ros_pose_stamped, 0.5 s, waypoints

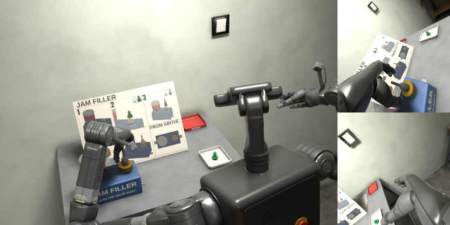R 349 -363 242, 57 67 -47, 63 -73 -27, 96, tips 15 -12 123, 21 106 124, 4 106 125, -13 107 122, -28 104 102. L 494 232 171, 26 0 -96, -60 78 -16, 68, tips 15 -6 124, 24 -89 126, 6 -89 125, -10 -40 66, -21 -39 60. Base. Camera -510 521 955, 77 -37 -53, -47 -88 -7
right_pose: {position: {x: 0.3488, y: -0.3633, z: 0.2424}, orientation: {x: -0.824, y: -0.236, z: -0.430, w: 0.285}}
right_gripper: {position: 0.0960}
right_thumb: {thumb_x: 0.0149, thumb_y: -0.0120, thumb_z: 0.1231}
right_index: {index_x: 0.0211, index_y: 0.1056, index_z: 0.1242}
right_middle: {middle_x: 0.0039, middle_y: 0.1063, middle_z: 0.1253}
right_ring: {ring_x: -0.0126, ring_y: 0.1067, ring_z: 0.1216}
right_little: {little_x: -0.0282, little_y: 0.1044, little_z: 0.1022}
left_pose: {position: {x: 0.4936, y: 0.2317, z: 0.1706}, orientation: {x: -0.326, y: 0.936, z: -0.045, w: 0.125}}
left_gripper: {position: 0.0678}
left_thumb: {thumb_x: 0.0153, thumb_y: -0.0059, thumb_z: 0.1243}
left_index: {index_x: 0.0235, index_y: -0.0888, index_z: 0.1256}
left_middle: {middle_x: 0.0064, middle_y: -0.0886, middle_z: 0.1253}
left_ring: {ring_x: -0.0097, ring_y: -0.0402, ring_z: 0.0663}
left_little: {little_x: -0.0213, little_y: -0.0388, little_z: 0.0598}
base: {forward: 0.0000, left: 0.0000, turn_left: 0.000}

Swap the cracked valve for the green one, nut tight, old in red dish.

right_pose: {position: {x: 0.3491, y: -0.3630, z: 0.2424}, orientation: {x: -0.824, y: -0.237, z: -0.430, w: 0.285}}
left_pose: {position: {x: 0.4945, y: 0.2311, z: 0.1163}, orientation: {x: -0.181, y: 0.983, z: -0.005, w: 0.015}}
left_gripper: {position: 0.0594}
left_thumb: {thumb_x: 0.0153, thumb_y: -0.0116, thumb_z: 0.1243}
left_index: {index_x: 0.0235, index_y: -0.0856, index_z: 0.1257}
left_middle: {middle_x: 0.0063, middle_y: -0.0840, middle_z: 0.1253}
left_ring: {ring_x: -0.0105, ring_y: -0.0399, ring_z: 0.0664}
left_little: {little_x: -0.0213, little_y: -0.0397, little_z: 0.0598}
base: {forward: 0.0000, left: 0.0001, turn_left: 0.000}
